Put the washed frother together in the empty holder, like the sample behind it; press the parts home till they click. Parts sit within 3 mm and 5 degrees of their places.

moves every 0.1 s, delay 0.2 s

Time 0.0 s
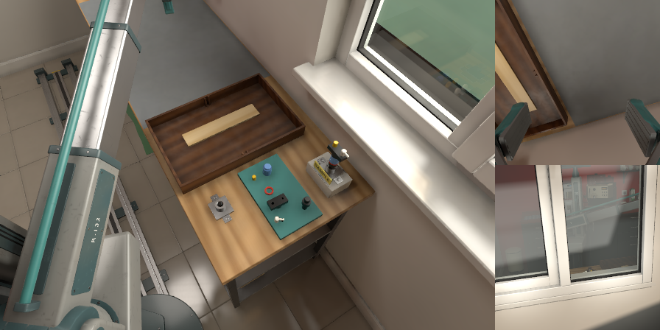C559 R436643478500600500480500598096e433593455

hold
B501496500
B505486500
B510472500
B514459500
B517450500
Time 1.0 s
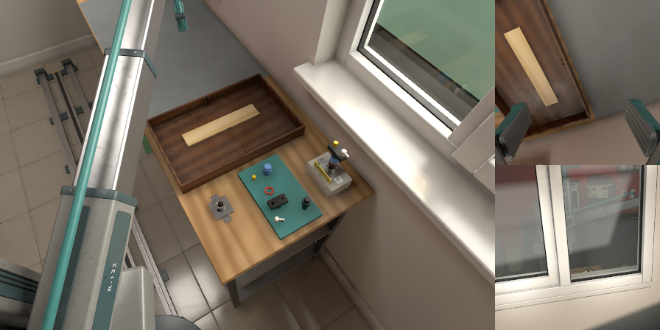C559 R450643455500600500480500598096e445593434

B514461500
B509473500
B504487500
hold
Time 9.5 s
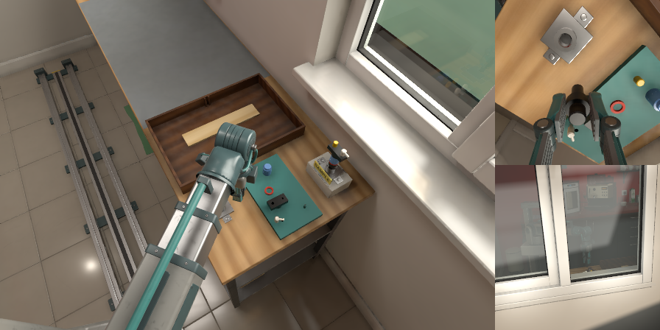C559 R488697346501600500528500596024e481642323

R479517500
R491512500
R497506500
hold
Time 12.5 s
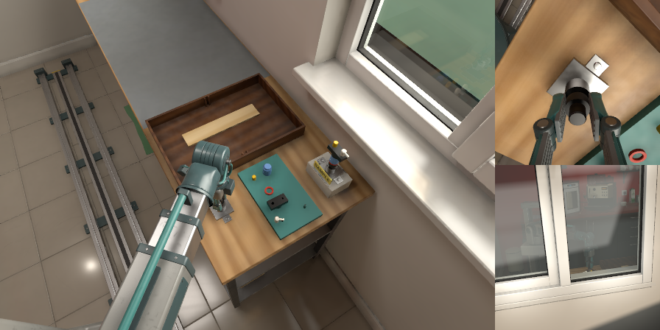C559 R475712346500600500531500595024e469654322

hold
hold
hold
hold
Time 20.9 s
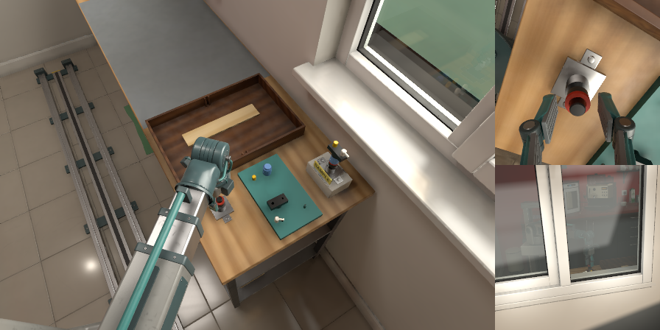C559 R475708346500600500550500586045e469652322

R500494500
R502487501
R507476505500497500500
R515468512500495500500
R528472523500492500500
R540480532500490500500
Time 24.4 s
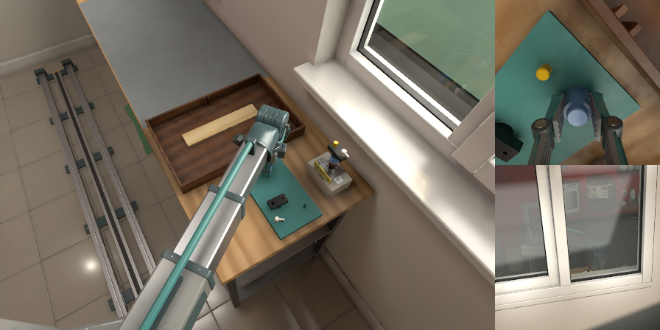C559 R511716376500600500521500598027e501658353

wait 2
R500495500
R498488498
R491478493500497500500
R481471485500494500500
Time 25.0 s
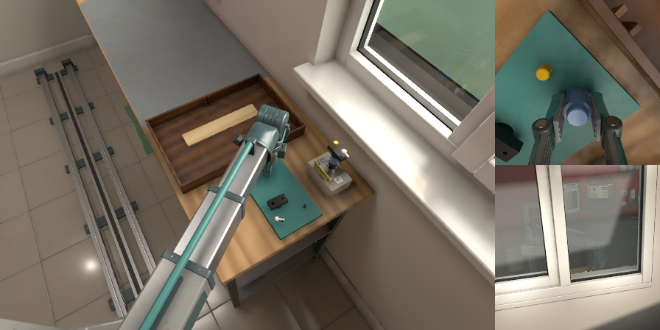C559 R511715376500600500521500598027e501658353

R470470476500491500500
R461474468500489500500
R456479463500489500500
R453482461500488500500
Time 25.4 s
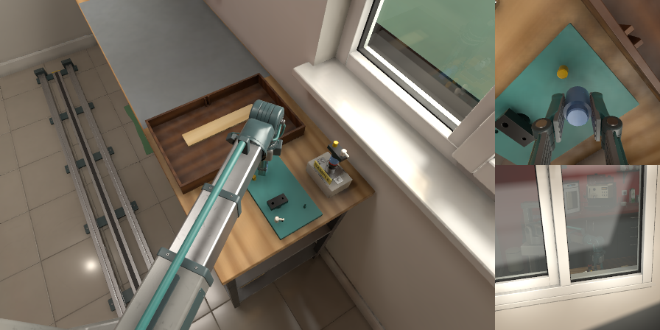C559 R506707372500600500515500599027e496650349

R452484460500489500500
R453486461500489500500
R456492463500490500500
R461498468500490501500
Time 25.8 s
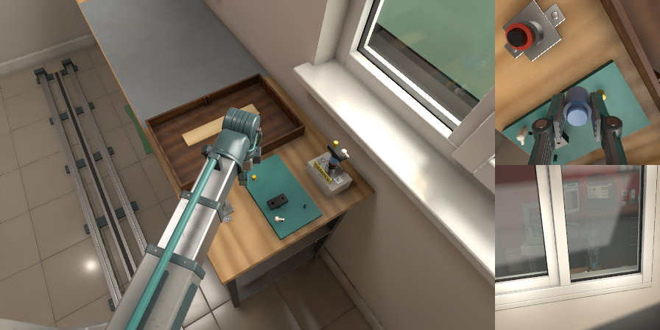C559 R491700359501600500502500600027e482645335

R472505477
R483509487
R493508494
R498505498
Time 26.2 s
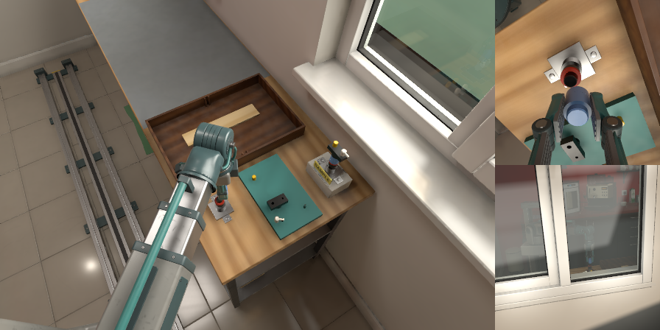C559 R478699347500600501491500600027e470644323

hold
hold
hold
hold
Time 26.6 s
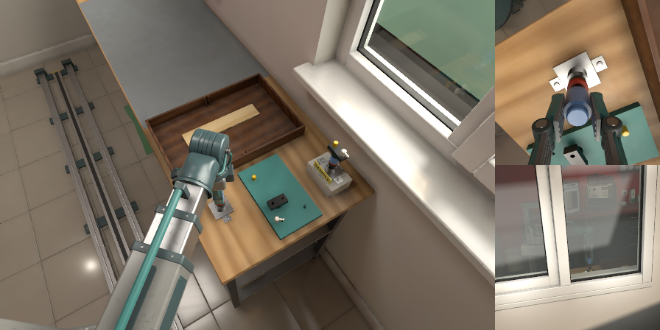C559 R476701346500600500490500600027e469645322

R500502500
R499504500
R499506500
R500507500
R500507500
R500507500
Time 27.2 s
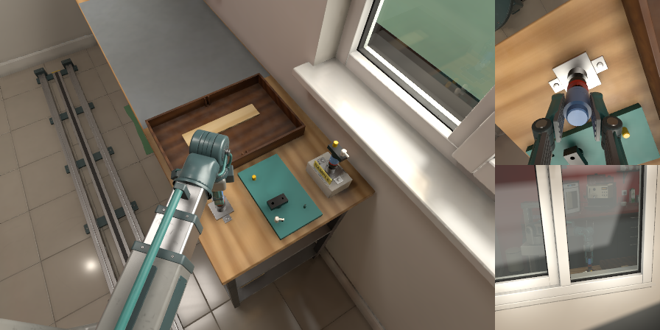C559 R476702346500600500490500600027e469646322

R500507500
R500507500500499499500
R500506500
R500507501
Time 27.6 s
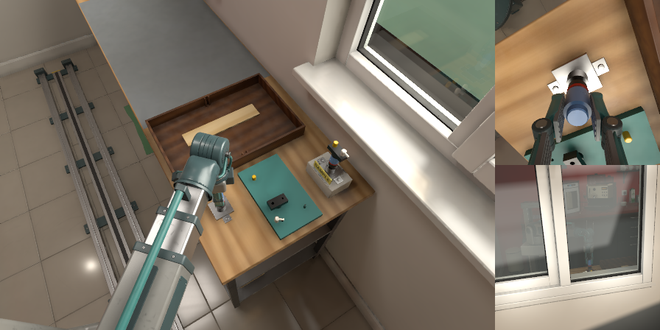C559 R476704346500600500490500600027e469648322

hold
hold
R500505500
R500502500
R500500500
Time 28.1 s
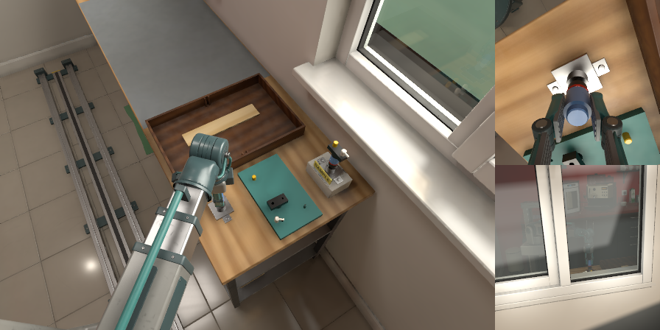C559 R476705346501600500489500599027e468649322

R500498500
hold
R500498500
hold
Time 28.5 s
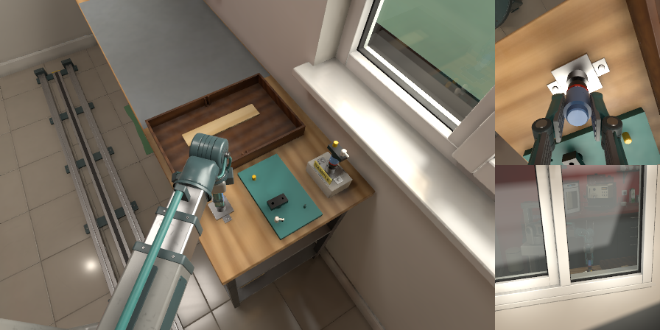C559 R476705346501600500489500599027e468649322

hold
R500501500
R500502500
R500503500
R500502500500500500517
hold
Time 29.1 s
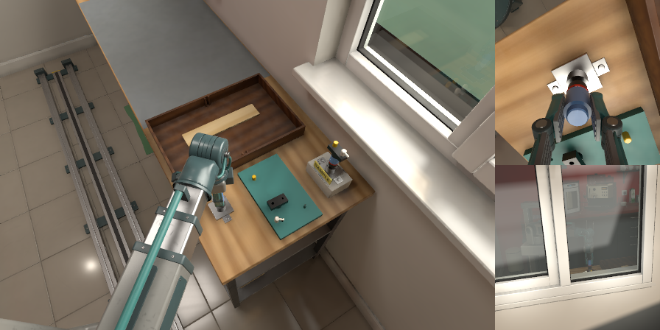C559 R476704346501600500489500599027e468648322

hold
hold
hold
hold
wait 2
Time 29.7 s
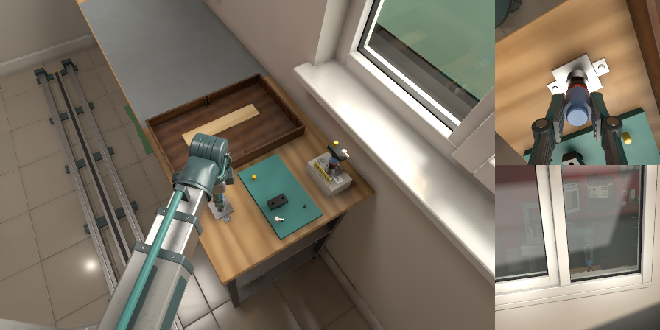C559 R476705346501600500489500599030e468649322

hold
hold
R500493500
R501484500
R502468500500498500500
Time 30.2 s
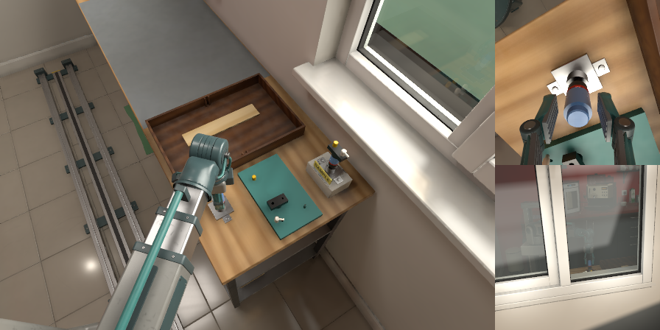C559 R476705346501600500489500599044e468649322

R506458501500495500500
R523464501500491500500
R543479502500488500500
R559499502499486500500
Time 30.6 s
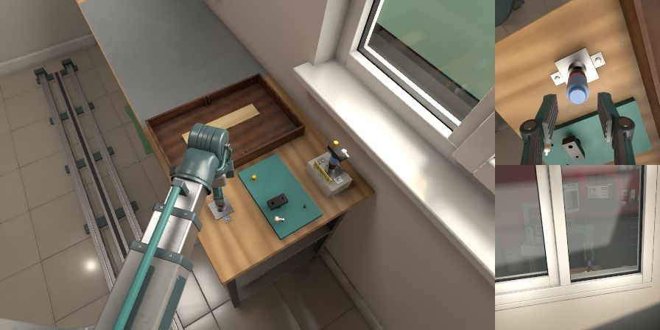C559 R477694346501600500486500599044e469642322

R565513502499485500500
R565522502499485500500
R564526502500485500500
R558529502500486500500
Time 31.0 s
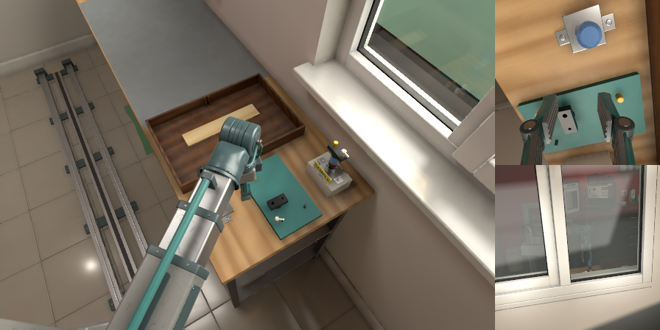C559 R495694347500600500470500596044e483639324

R550531502500488500500
R534528501500491499500
R520523500
R509514500
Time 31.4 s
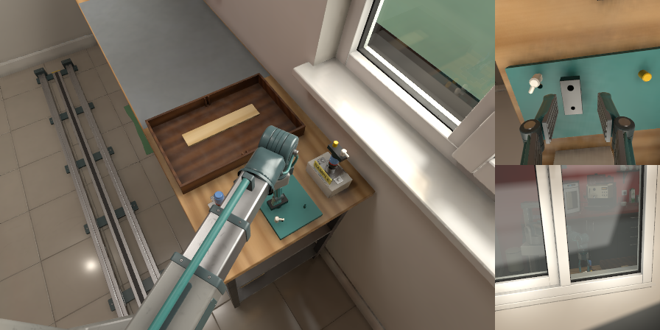C559 R514704348499600500456500590044e501646326

hold
hold
hold
hold
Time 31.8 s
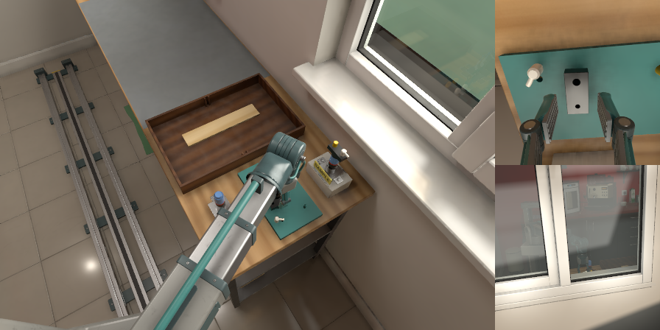C559 R518708348500600500453500588044e505652326

R500503500500500500491
R500507500
R500513500
R500516500
R500516499
R500512499
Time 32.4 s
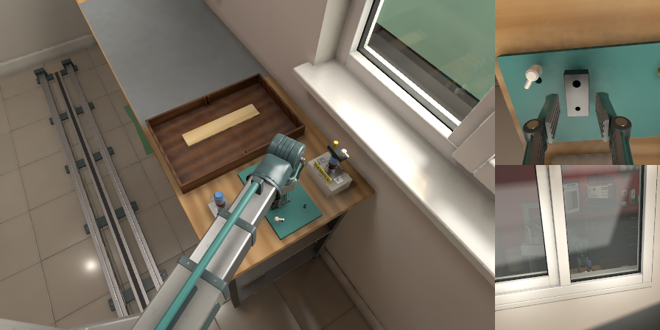C559 R518710348500600500453500588035e505653326

R500507500
R500504500
hold
R500501500500500500465
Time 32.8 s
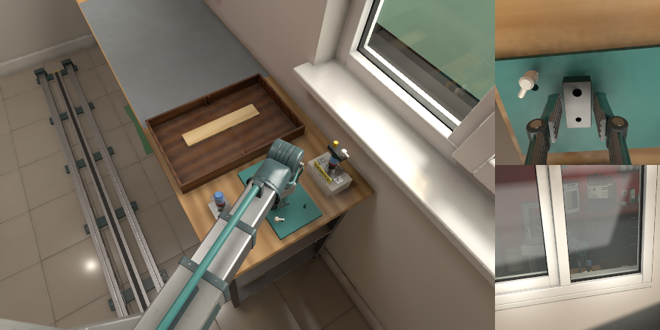C559 R518715348500600500453500588035e505657326

R500500500
hold
hold
hold
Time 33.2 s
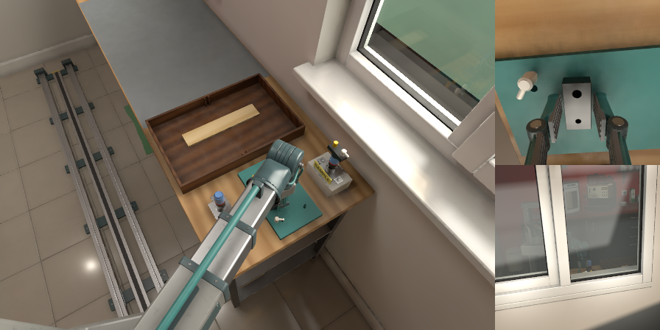C559 R518715348500600500453500588035e505657326

hold
hold
hold
R499494500500499500500
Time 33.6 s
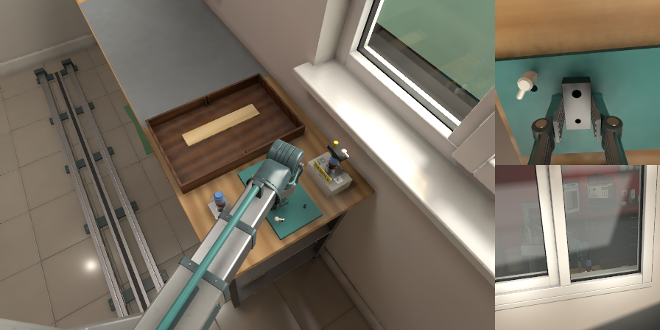C559 R518715348500600500453500588027e505657326

R497487500500495500500
R490477500500484500500
R482471499500471500500
R472469499500461500500
R465471498500456500500
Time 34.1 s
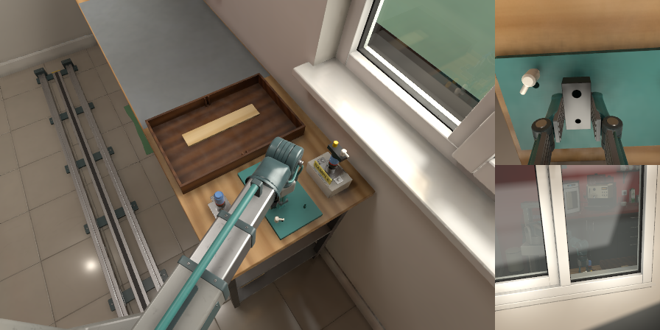C559 R517712348500600500448500585027e504654326

R461475499500455500500
R459478499500455500500
R458480499500455501500
R457481498499455501500
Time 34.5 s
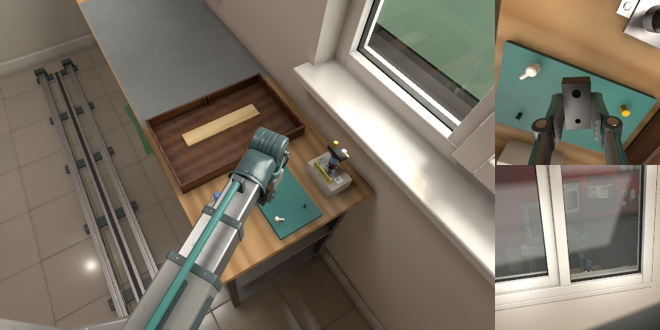C559 R506702347501600500414501552027e495646325

R457482498499455500500
R456483498500455500500
R456486499500455500500
R458490498500458501500
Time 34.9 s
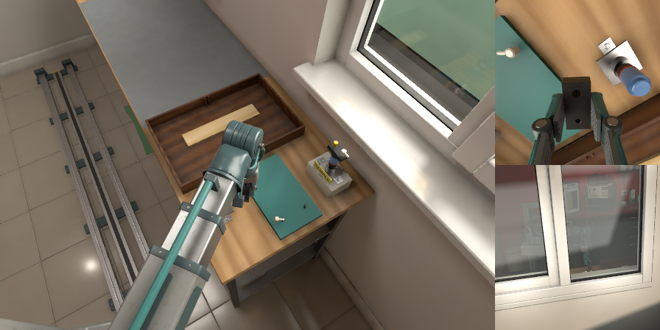C559 R492695347501600500400501502027e482640324

R467499499500469501500
R478506499500482501500
R489507500
hold
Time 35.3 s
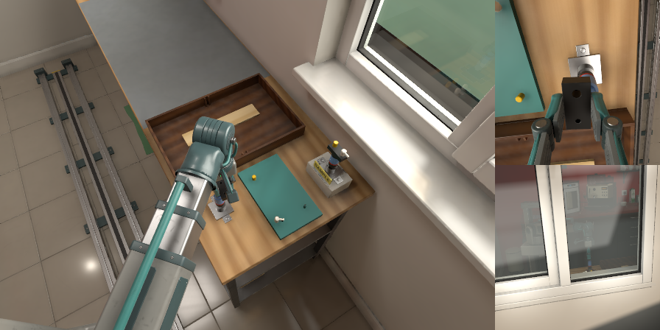C559 R478691346501600500411501455027e471638322

hold
hold
R500501500
R500502500
R500504500
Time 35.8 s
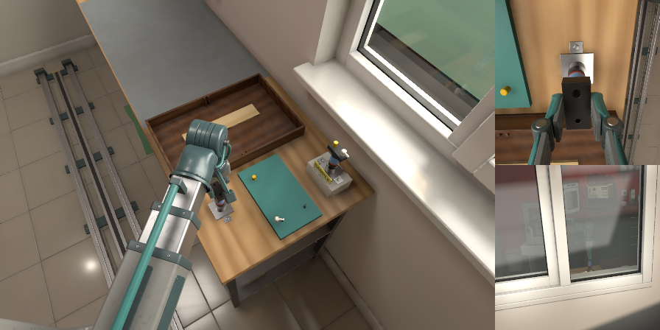C559 R475693346500600500414500450027e469639322

R500505500
R500506500
R500506500
R500506501
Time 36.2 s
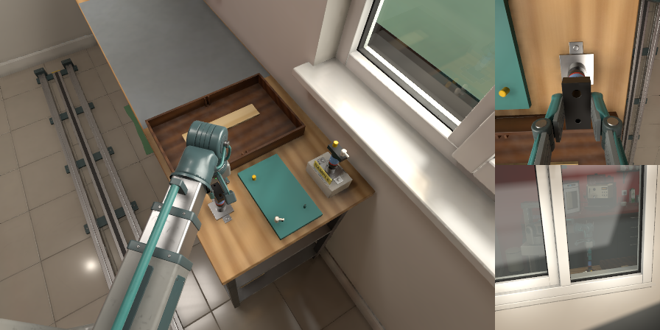C559 R475694346500600500414500450027e469640322

R500507501
R500508500
R500509500
R500510500
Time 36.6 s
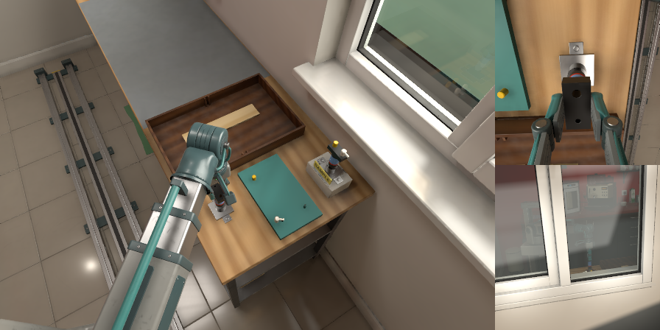C559 R475696346500600500414500450027e469641322

hold
hold
R500504500
R500502500
R500499500
